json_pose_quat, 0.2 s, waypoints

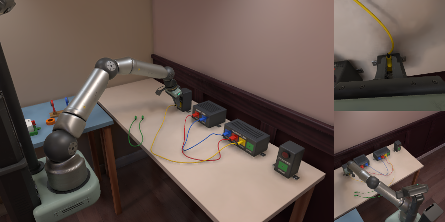R 744 214 51, 36 6 -93, 2 100 8, 11. Camera -64 -844 698, 50 73 -46, 82 -57 -1
{"arm": {"position": [0.744, 0.214, 0.051], "rotation": [0.180, 0.019, 0.983, 0.035], "gripper": 0.011}}

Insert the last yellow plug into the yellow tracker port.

{"arm": {"position": [0.742, 0.214, 0.051], "gripper": 0.025}}
